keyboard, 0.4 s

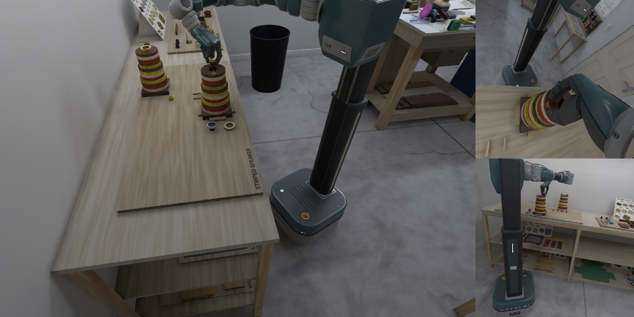R -115 486 1056, -1 100 1, 91 1 -40, 15, tips 12 31 123, 25 61 125, 7 62 124, -10 41 60, -21 40 55. Base. Camera 1584, -1 71 70, 100 1 0

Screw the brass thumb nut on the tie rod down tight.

> w1 e38 x14 thumb 0 -16 10 index 1 9 5 middle 0 7 4 ring 0 1 -3 little -1 1 -3
